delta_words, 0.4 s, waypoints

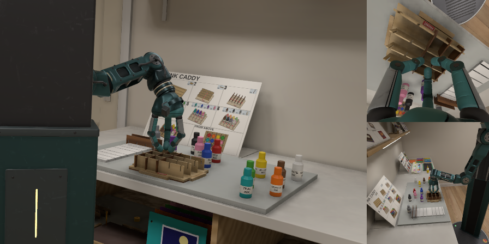R -29 318 1372, 1 100 0, -84 1 54, 18, tips 0 -18 153, 14 8 152, -15 9 153. Base. Camera 405, 1 17 98, 100 -7 0

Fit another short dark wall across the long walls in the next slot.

R left 14 up 24 away 36 ccw 12 close 1t500500500i500500500m500500500 B500500500
